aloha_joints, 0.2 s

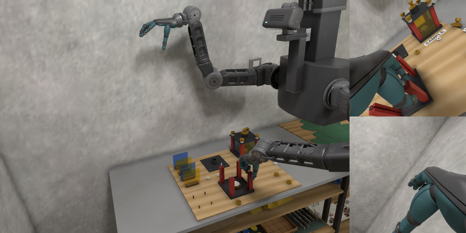R joints 88 14 -10 81 11 -94 8, 666 -286 709, 59 -6 -80, 80 -7 59, 96, tips 15 -12 123, 21 106 124, 4 106 125, -13 107 122. L joints 80 53 -105 120 94 -39 -35, 380 75 106, 2 -3 -100, 4 100 -3, 19, tips 15 -23 125, 15 -71 125, 7 -43 74, -10 -40 66. Torso joints 358. Base. Camera 936 878 830, -25 -88 -39, -94 32 -10
[1.400, 0.922, -1.830, 2.090, 1.637, -0.678, -0.603, 0.20, 0.015, -0.023, 0.125, 0.015, -0.071, 0.125, 0.007, -0.043, 0.074, -0.010, -0.040, 0.066, 1.537, 0.240, -0.172, 1.413, 0.190, -1.641, 0.142, 1.00, 0.015, -0.012, 0.123, 0.021, 0.106, 0.124, 0.004, 0.106, 0.125, -0.013, 0.107, 0.122, 0.358, 0.000, 0.000, 0.000]

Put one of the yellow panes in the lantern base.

[1.413, 0.930, -1.819, 2.103, 1.647, -0.694, -0.596, 0.20, 0.015, -0.023, 0.125, 0.015, -0.070, 0.125, 0.007, -0.043, 0.074, -0.010, -0.040, 0.065, 1.537, 0.240, -0.173, 1.413, 0.190, -1.641, 0.142, 1.00, 0.015, -0.012, 0.123, 0.021, 0.106, 0.124, 0.004, 0.106, 0.125, -0.013, 0.107, 0.122, 0.358, 0.000, 0.000, 0.000]
